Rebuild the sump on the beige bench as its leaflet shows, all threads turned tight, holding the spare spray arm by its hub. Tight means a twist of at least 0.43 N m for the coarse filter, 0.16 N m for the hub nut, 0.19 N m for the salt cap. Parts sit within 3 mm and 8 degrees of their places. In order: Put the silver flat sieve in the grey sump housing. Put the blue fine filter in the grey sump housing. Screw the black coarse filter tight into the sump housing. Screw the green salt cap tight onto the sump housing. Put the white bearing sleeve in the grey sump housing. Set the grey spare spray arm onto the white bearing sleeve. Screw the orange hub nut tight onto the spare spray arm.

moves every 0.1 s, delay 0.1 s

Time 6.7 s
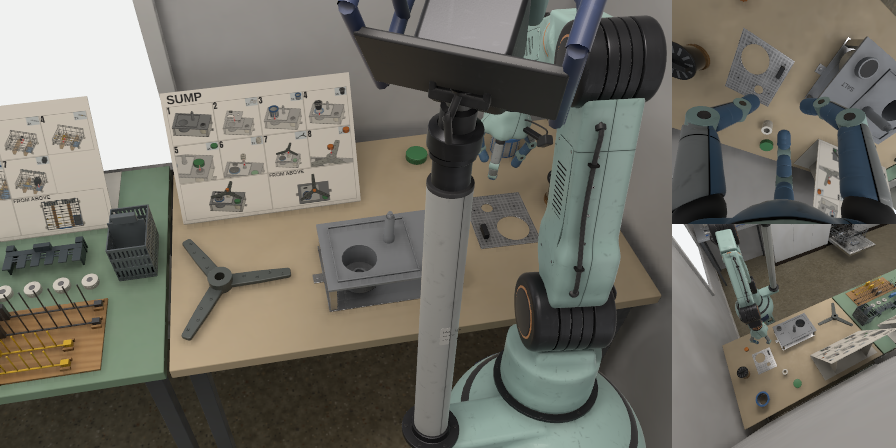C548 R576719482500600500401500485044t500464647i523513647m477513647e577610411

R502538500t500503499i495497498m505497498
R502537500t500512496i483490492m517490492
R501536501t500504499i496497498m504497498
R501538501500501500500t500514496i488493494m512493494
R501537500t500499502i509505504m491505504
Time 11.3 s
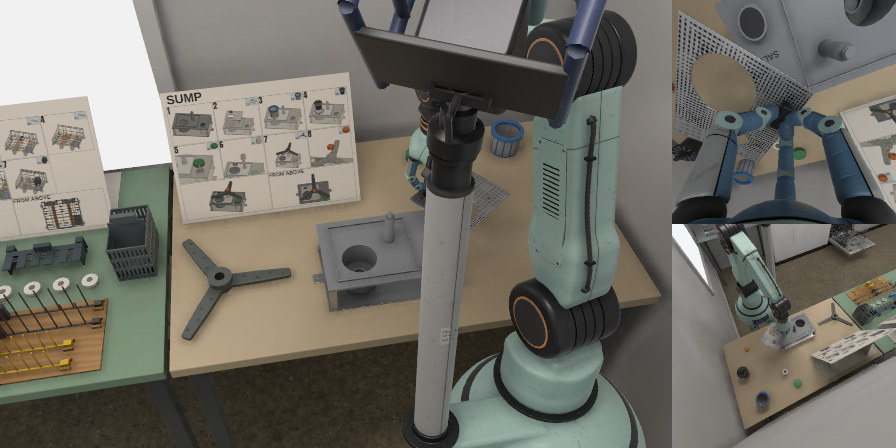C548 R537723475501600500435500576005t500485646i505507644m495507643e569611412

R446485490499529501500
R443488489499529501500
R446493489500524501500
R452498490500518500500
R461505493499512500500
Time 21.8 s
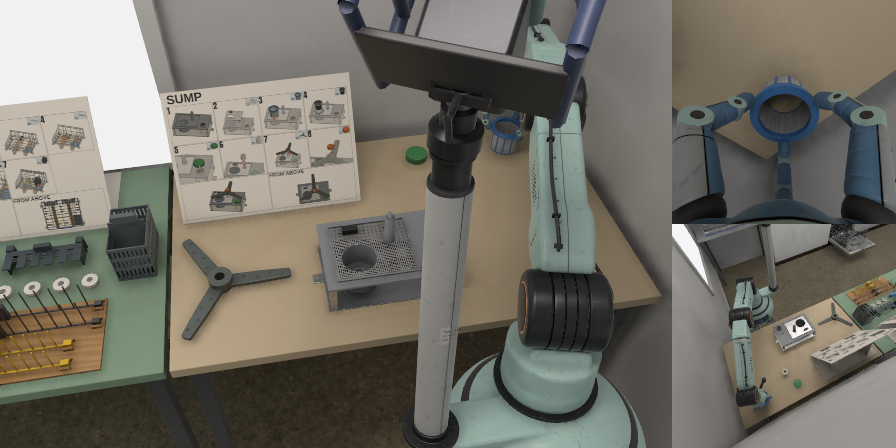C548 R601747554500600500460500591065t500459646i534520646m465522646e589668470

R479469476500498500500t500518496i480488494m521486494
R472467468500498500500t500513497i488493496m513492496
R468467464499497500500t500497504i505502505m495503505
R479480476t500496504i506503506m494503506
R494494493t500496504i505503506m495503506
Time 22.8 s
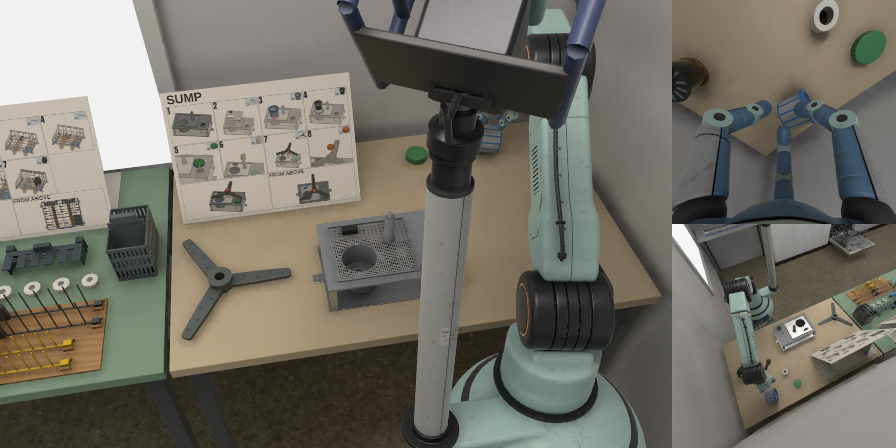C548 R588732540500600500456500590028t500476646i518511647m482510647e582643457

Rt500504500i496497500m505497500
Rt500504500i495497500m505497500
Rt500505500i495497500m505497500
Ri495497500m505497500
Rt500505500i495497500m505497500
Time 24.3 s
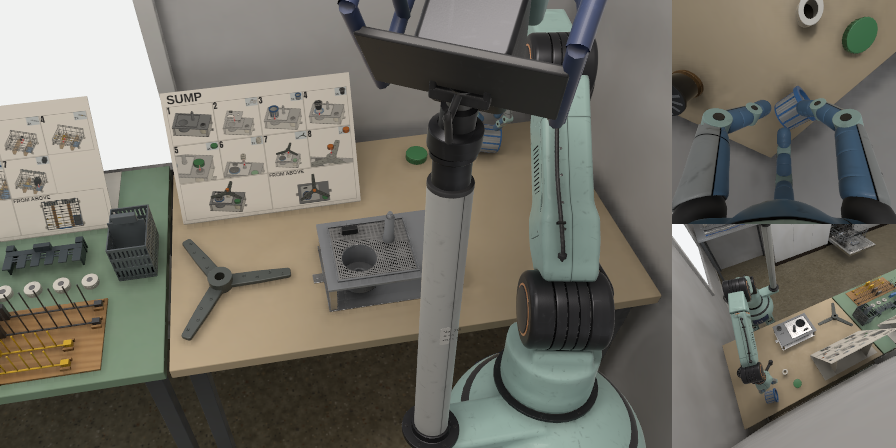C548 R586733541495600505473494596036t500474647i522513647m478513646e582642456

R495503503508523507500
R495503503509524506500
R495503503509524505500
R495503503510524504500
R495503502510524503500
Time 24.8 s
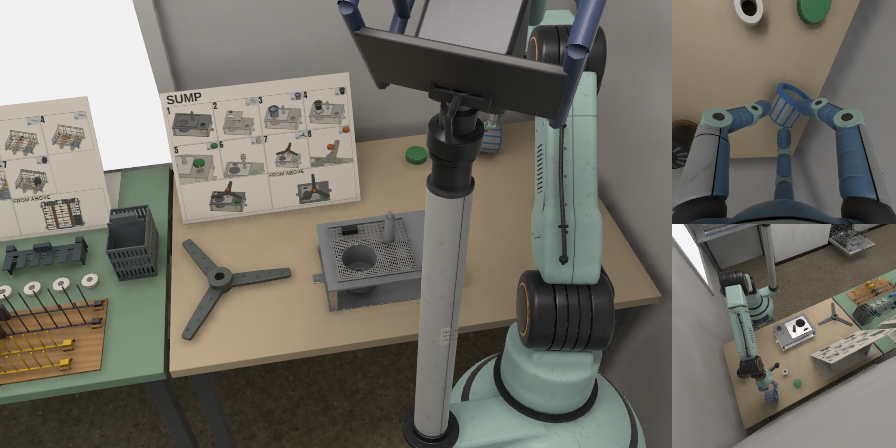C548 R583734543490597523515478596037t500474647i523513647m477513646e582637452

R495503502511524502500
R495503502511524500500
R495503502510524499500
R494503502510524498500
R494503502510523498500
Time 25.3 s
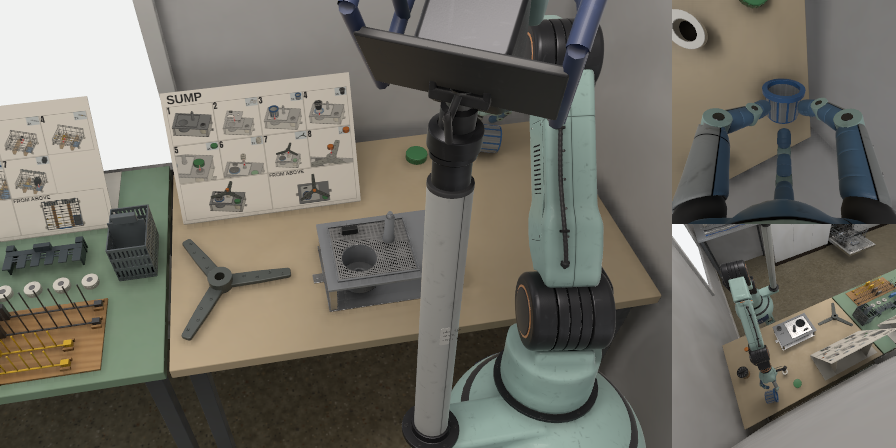C548 R581736545508589545558459570037t500474647i523513647m477513646e576631446

R494503502509521497500
R494503503509522496500
R495503504509523495500
R495504505509524494500
R495504505509524493500
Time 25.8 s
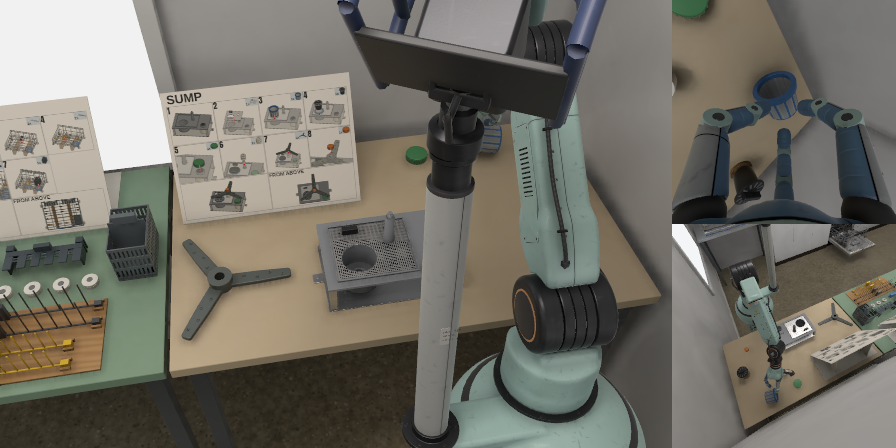C548 R578738547534579551577445533037t500474647i523513647m477513646e568635449

R495504505508524492500
R495505505507525491500
R495506505506525490500
R496507505505524489500
R498509505504524489500
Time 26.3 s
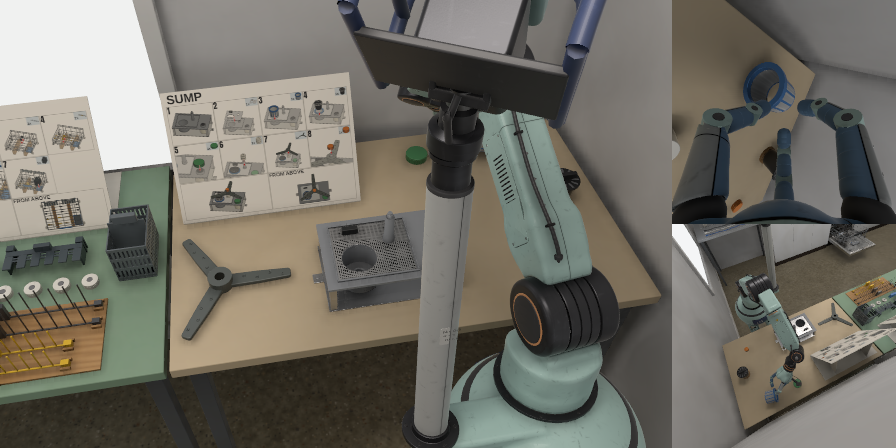C548 R577740550567565536572431490037t500474647i523513647m477513646e556651459

R500510505503522490500
R501509504502518492500
R502508503501514494500
R504509502500508496500
R506508501
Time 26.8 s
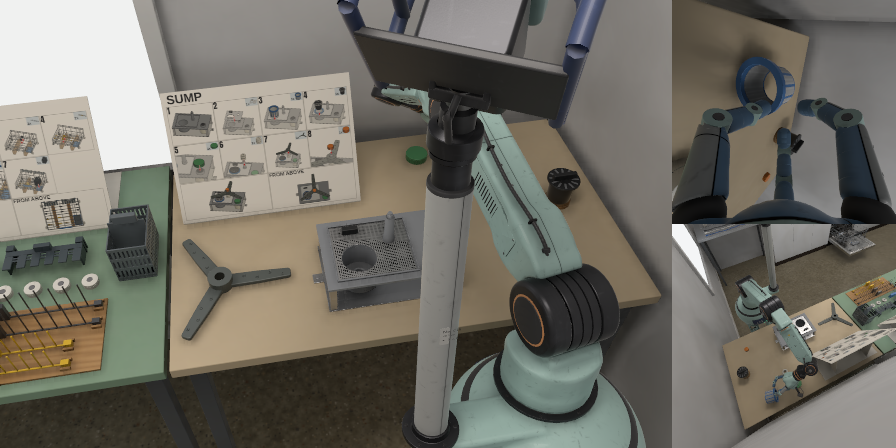C548 R578745551583554514556423468037t500474647i523513647m477513646e551675468

R504504500
R501501500
hold
hold
hold
R502502501
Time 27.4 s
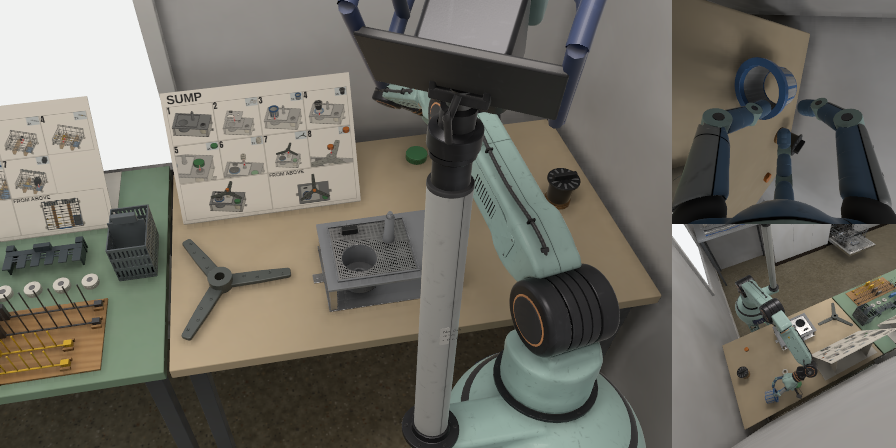C548 R579746551583554514555423468037t500474647i523513647m477513646e552675468

R505504501500501500500
R508505502
R509505502
R508505501
R506505501t500505500i496497500m504498500
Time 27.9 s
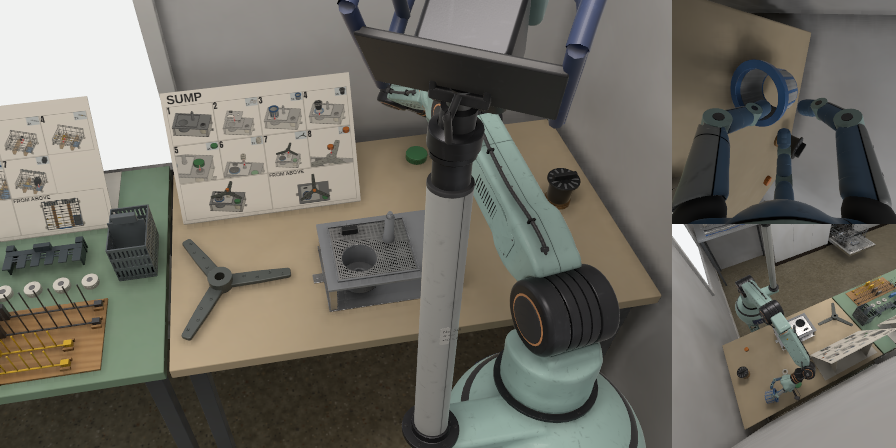C548 R582748552583554513555423468037t500474647i523513647m477513646e553677469

R504503501
R502502501t500505500i495497500m504498500
R501501500t500505500i495498500m504498500
Rt500505500i495498500m504498500
Rt500505500i495498500m504497500
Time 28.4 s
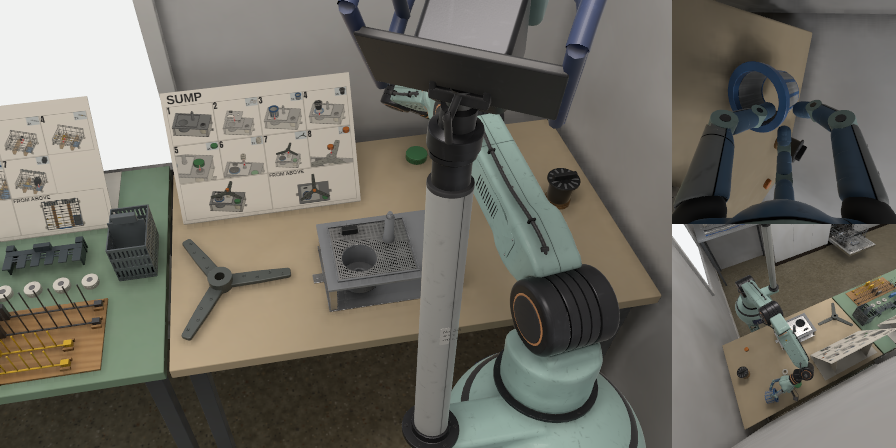C548 R584749552583554513555423468023t500482647i517510647m483510647e554677469

Rt500505500i495497500m504497500
Rt500505500i495497500m504497500
Rt500505500i495497500m504498500
Rt500500499i495497500m505497500
Rt500502499i498499499m501499499
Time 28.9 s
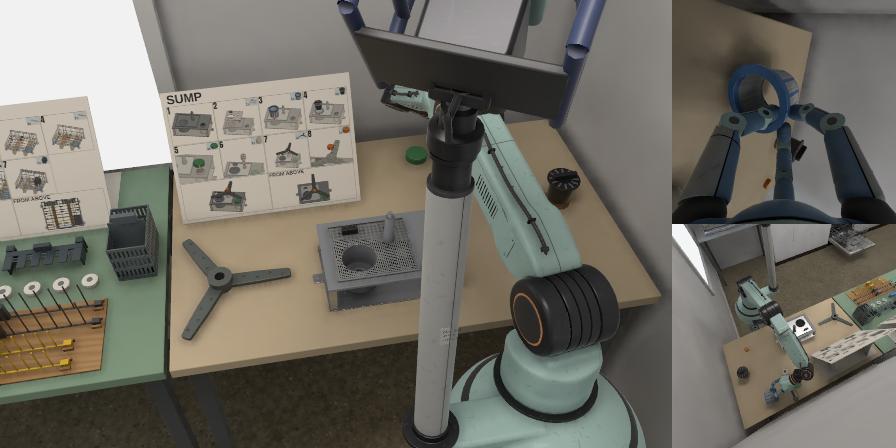C548 R584749552583554513555423468012t500487647i511507647m487508647e554677469

Rt500510495i490493493m510493494
Rt500518491i481489486m518489487
R500499500t500521488i477486481m524486482
R500497499500500501500i479486483m521487484
R501494498500500502500t500519488i479486483m517487486
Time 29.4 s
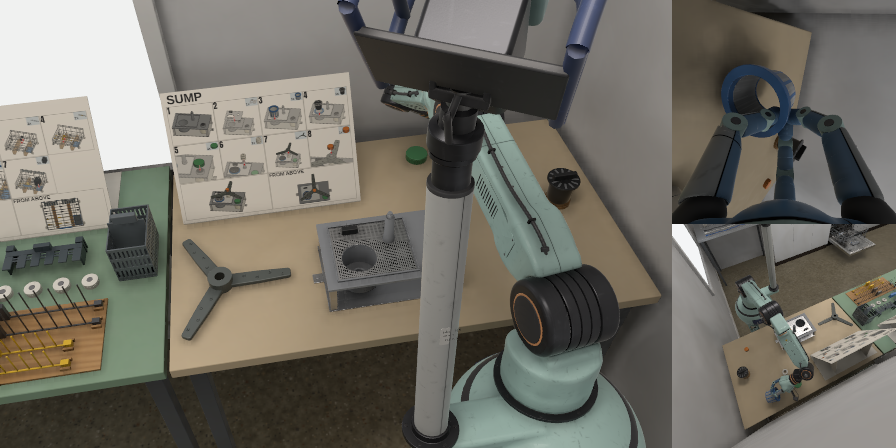C548 R584749552583554513555423468001t500490645i506505644m495506643e554676469

R502491496500499506500m518487485
R503488493500498510500
R505486489499498513500t500518489
R506486486499497515500
R506486484499497518500
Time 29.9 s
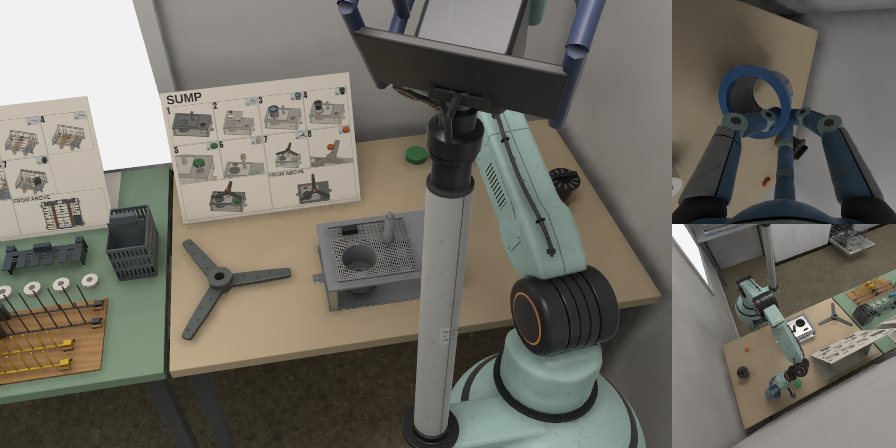C548 R586743547571569516570435471000t500491645i505505644m495506643e560658463

R507487483498496520500
R509490483497496522500
R510493482496496523500
R510496482496495524500
R509498482496495525500
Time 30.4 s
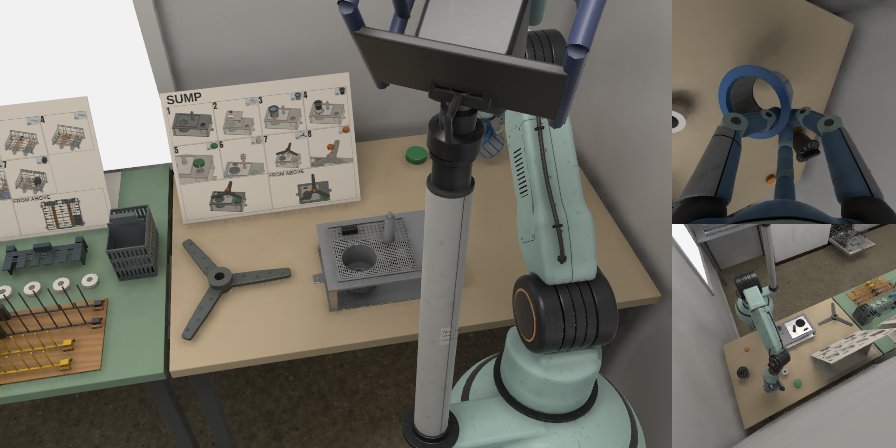C548 R589739537536592517592467480000t500491645i505505644m495506643e572638452

R509501482495496525500
R509505483495495525500
R509509484495495524500
R508512485494495523500
R507514486494495522500
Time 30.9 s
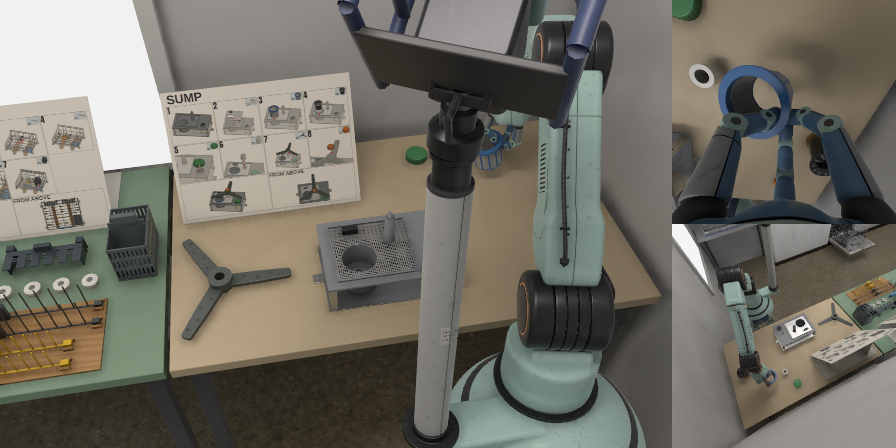C548 R592743528492599510599509490000t500491645i505505644m495506643e585634449

R506516487494496520500
R505516488494496518500
R504515490495497516500
R503514492496498513500
R502512494497498509500
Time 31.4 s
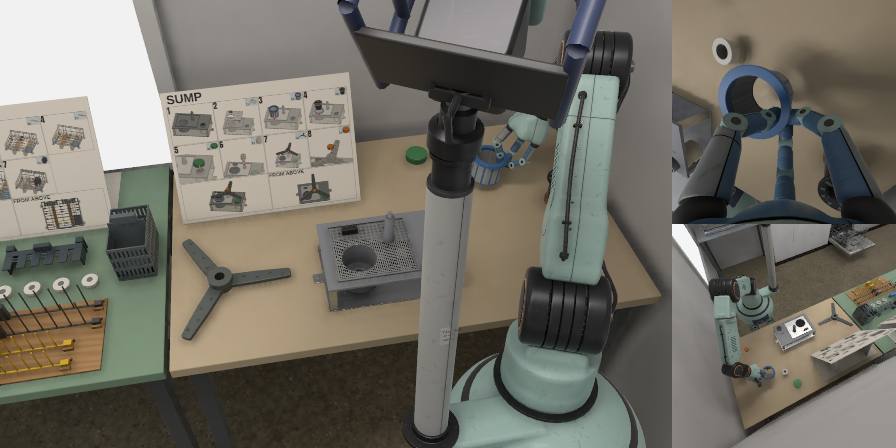C548 R594750521461592500592538494000t500491645i505505644m495506643e596642455

R501507496499498505500
R500502498500499502500
hold
hold
hold
R500500500500500498500
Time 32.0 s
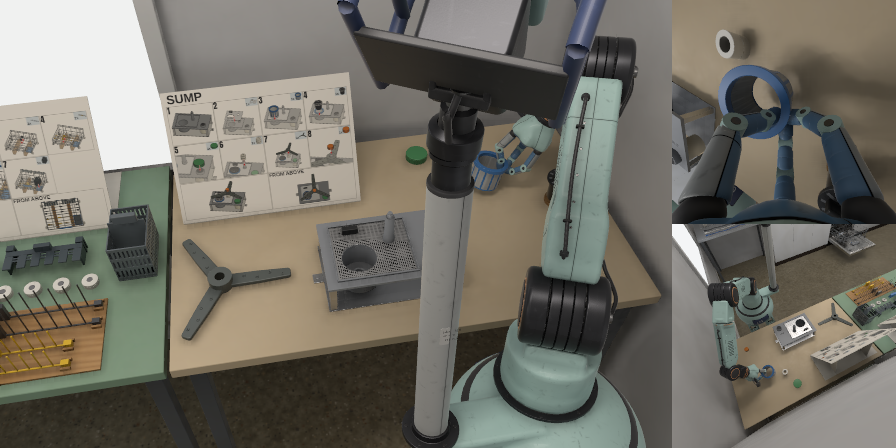C548 R594752520457590498590543495000t500491645i505505644m495506643e597644456

R499501500501500496500
R499502500503500494500
R499503500503500492500
R499504499503500492500
R499505499502500494500
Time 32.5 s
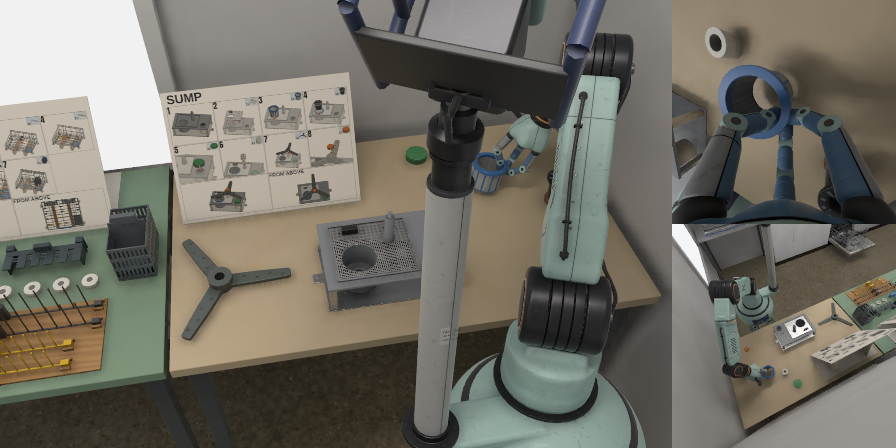C548 R594754520467594502594533496000t500491645i505505644m495506643e594641454

R499505500501500497500
R500505500
R501504500
R500502500
hold
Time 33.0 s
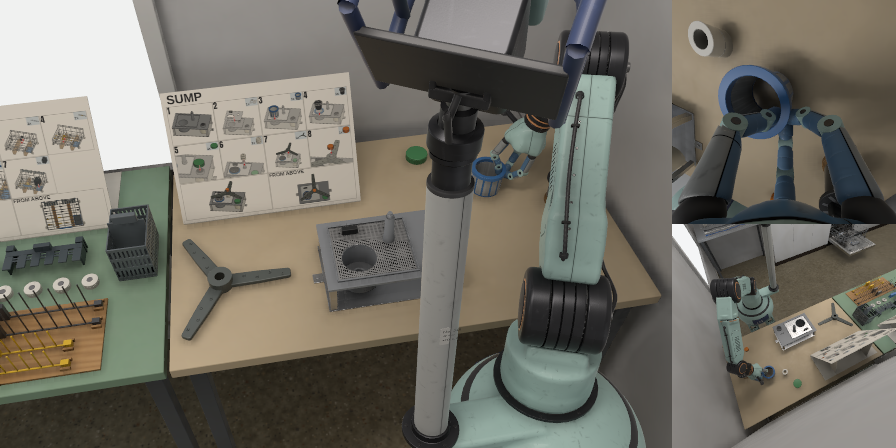C548 R594756520471596503595530497000t500491645i505505644m495506643e593641454

Rt500514492i484489488m514490490
Rt500505498i494496497m505496497
Rt500499500i501500500m499500500
Rt500497500i503502500m497502500
Rt500495500i504503500m496502500
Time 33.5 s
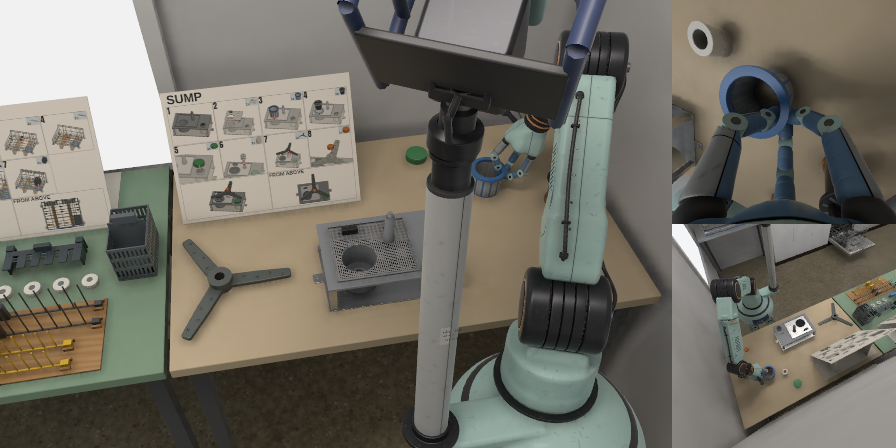C548 R594756520471596503595530497003t500489646i506506645m493506644e593641454

Rt500489500i509505501m492504501
Ri510504502m491503502
Rt500494501m492503503
Ri505501501
Rm497501501
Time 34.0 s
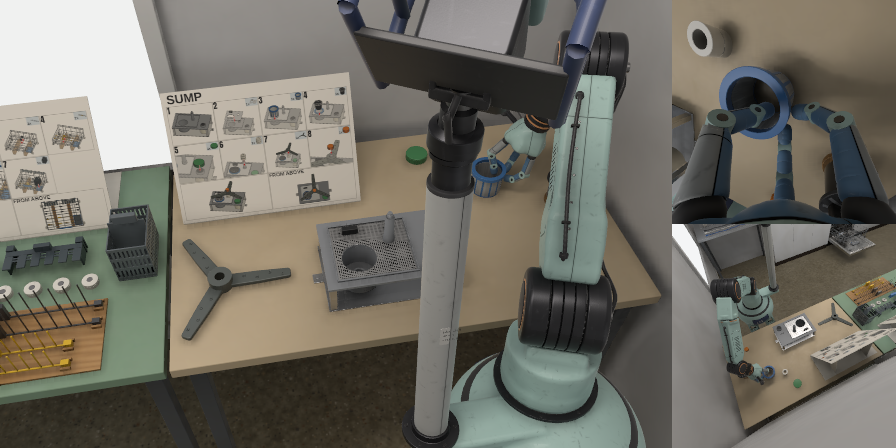C548 R594756520471596503595530497025t500478646i517510646m484510646e593641454

hold
hold
R501499500t500489500i511506500m490506500
R501497500t500477500i521512500m479512500
R500494500t500469500i527516500m473515500
R500492500i521512500m479512500
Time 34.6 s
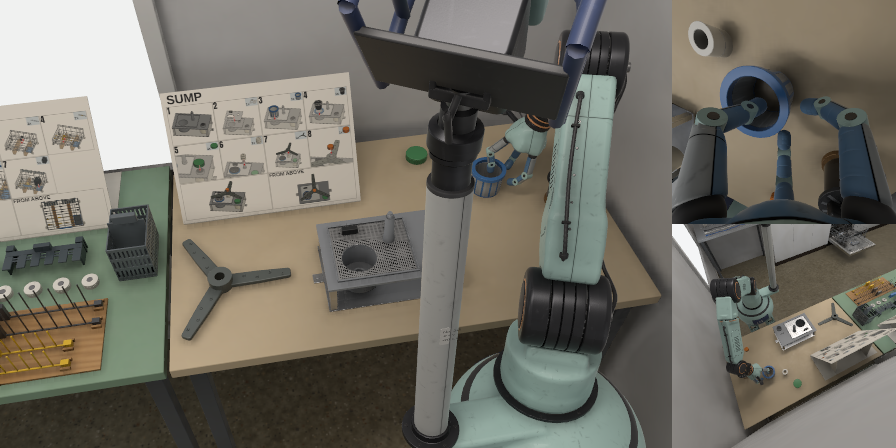C548 R594755520471596503595530497065t500459647i534520647m466520647e593640454

R501491500500500499500
R501490500500500498500
R500489500500500497500
R499489500500500496500
R496491500499500495500
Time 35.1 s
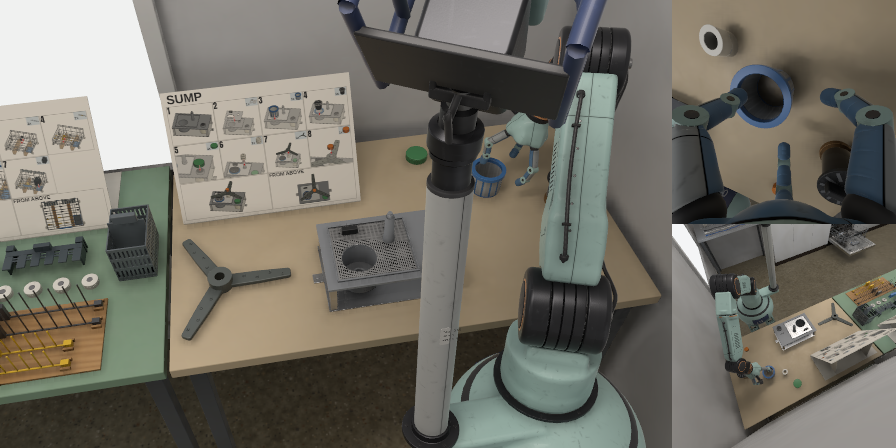C548 R594749520475597503597525497092t500446647i546527647m454527647e592637451

R494492500499500494500
R492493500499500493500
R491496499499500493500
R489498499499500493500
R489499499499500493500
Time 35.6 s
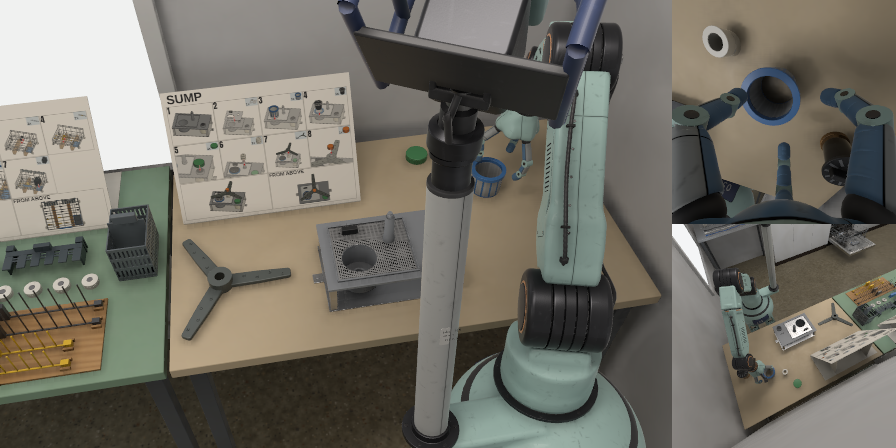C548 R591746520486599502599514496092t500446647i546527647m454527647e587635449

R490500500499500493500
R490500500500500494500
R491500500500501495500
R493500499499500495500
R495500499499500496500
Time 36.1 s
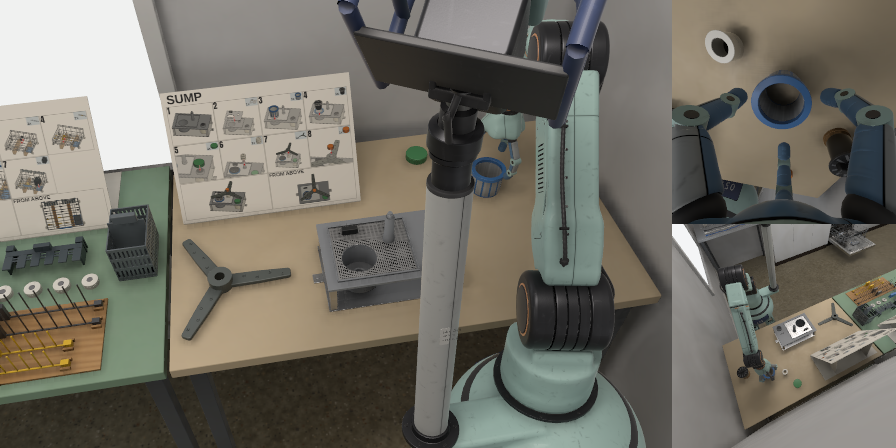C548 R585746520498600500600502496092t500446647i546527647m454527647e581634449

R496500500
hold
hold
hold
R500504500
R500509501
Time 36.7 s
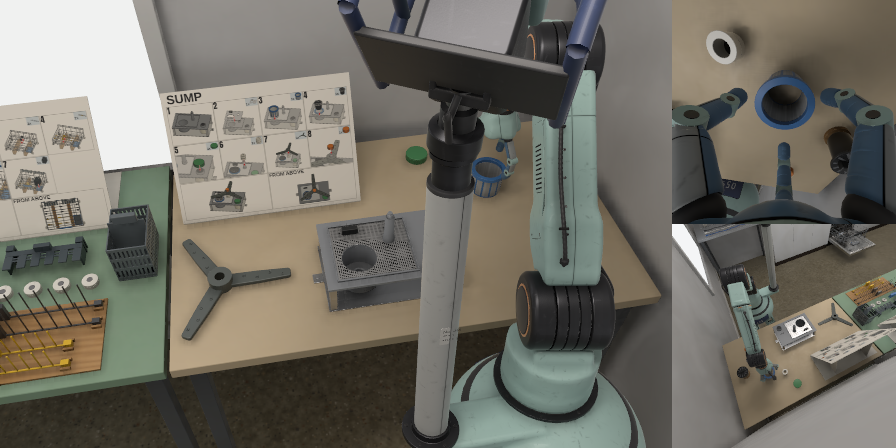C548 R584747520500600500600500495092t500446647i546527647m454527647e580634449

R500512501
R500513501t500505500i496498500m504498500
R500510500
R500506500t500505500i496498500m504498500
R500502500t500505500i496497500m504497500
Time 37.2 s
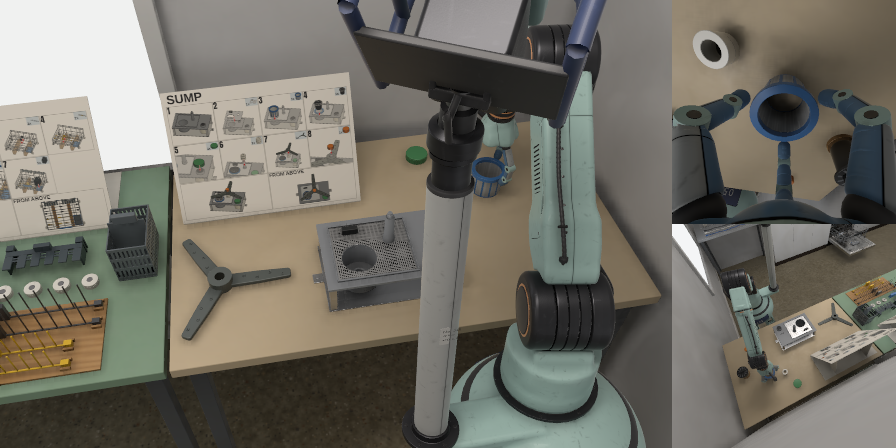C548 R584752520500600500600500495084t500451647i543525647m457525647e580637452

Rt500505500i496497500m504497500
Rt500505500i496497500m504497500
Rt500501500i499500500m501499500
Rt500507499i491495499m509495499
Rt500514497i483490496m517490496
Rt500518496i477487494m523487494
hold
R499499500
R499495500
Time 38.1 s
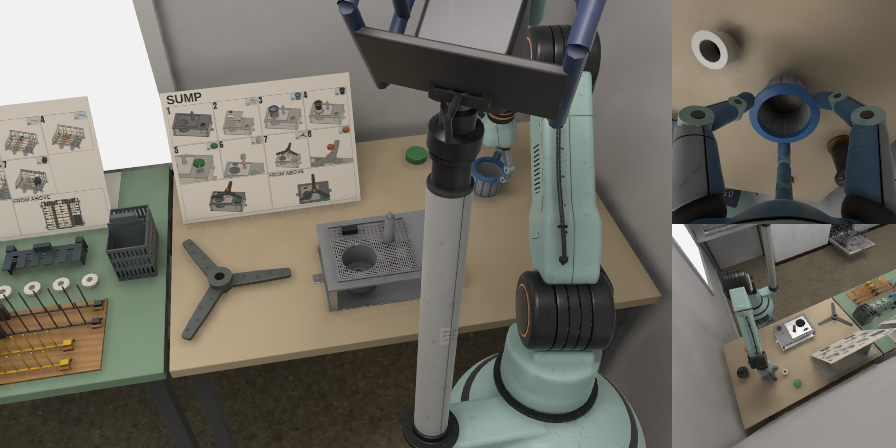C548 R584752520500600500600500495076t500455646i540523646m460523646e580637452

R499489499
R494481494500499500500
R488473489
R480465482500498499500
R473462475
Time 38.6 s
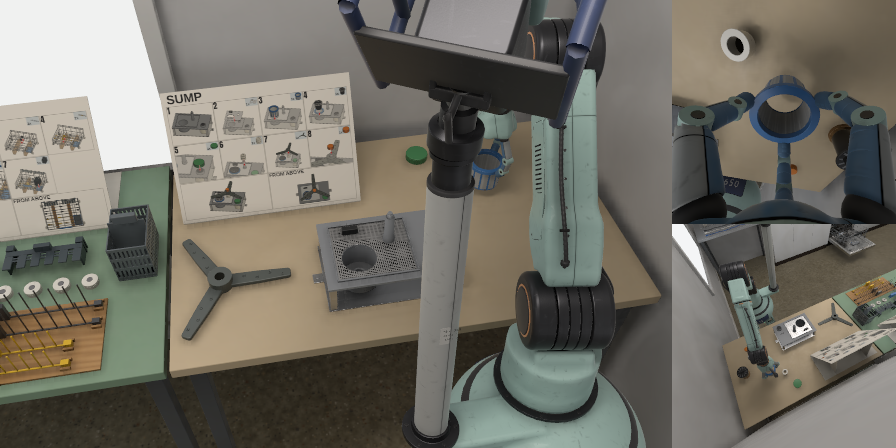C548 R580742517500600500600500497076t500455646i540523646m460523646e579631447

R467461470500497500500
R465463468499496501500
R463465467499497500500
R461467465499497500500
R460469464499496501500
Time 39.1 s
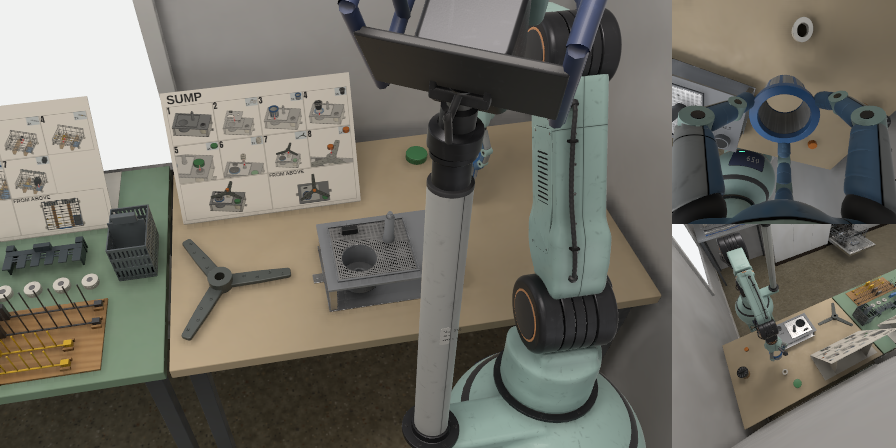C548 R559720498501600501600499503075t500455646i540523646m460523646e572615423

R459471463499496501500
R458474462499496500500
R458477462499496500500
R456480461499496501500
R456485461499496501500
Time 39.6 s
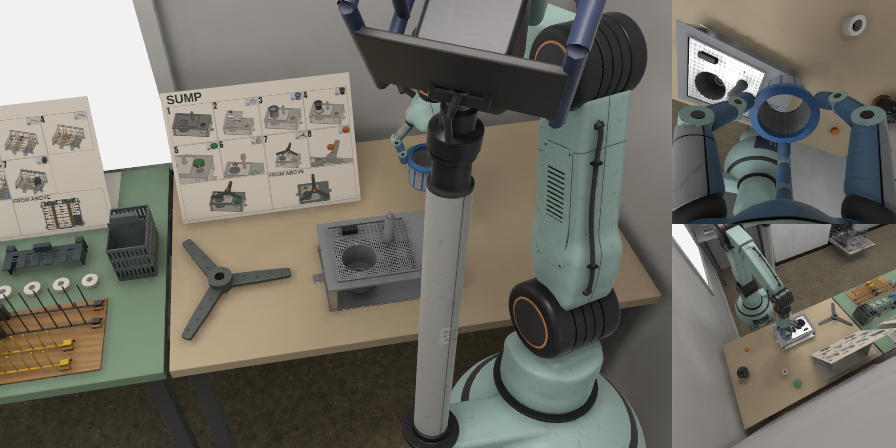C548 R536707477500600501599499511075t500455646i540523646m460523646e572609406

R454491459499496500500
R454498459499496500500
R457509461499497501500
R463521467499498501500
R471532474499498501500
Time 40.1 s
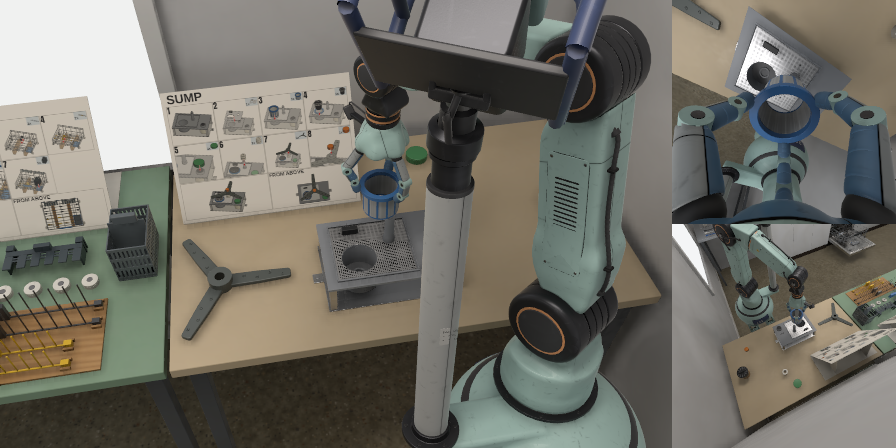C548 R513709456501600501599499517075t500455646i540523646m460523646e569608403

R479540481499498501500
R487541489
R494536495
R498524498
R499515499
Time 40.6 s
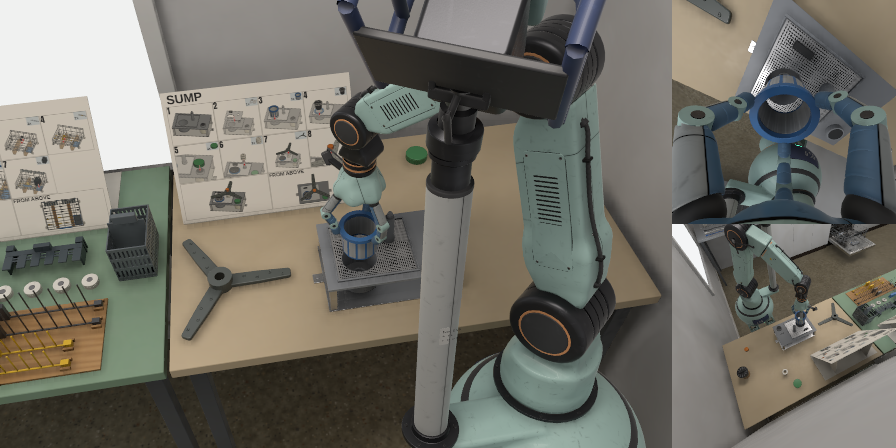C548 R506728451500600500598500519075t500455646i540523646m460523646e560612410

R500509499
R500505500500499500500
hold
hold
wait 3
R500502500
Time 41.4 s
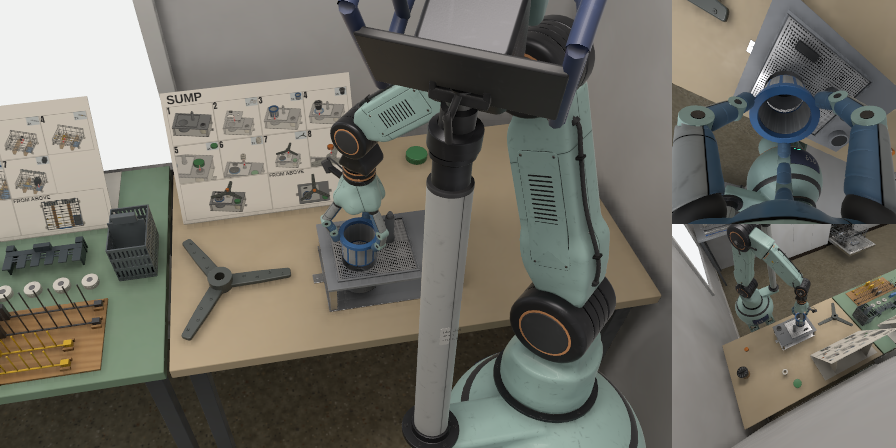C548 R506730451500600500598500520075t500455646i540523646m460523646e559612411

R500504500
R500508500
R500512500
R500516500
R500520500
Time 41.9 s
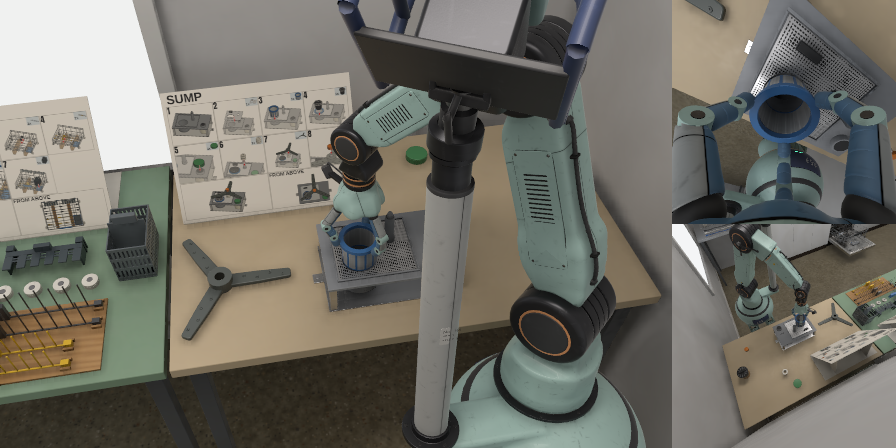C548 R506735451500600500598500520075t500455646i540523646m460523646e557613412

R501521500
R500520500
R500518500
R500514500t500512498i483491497m517490497
R501508500t500504499i494497499m506497499
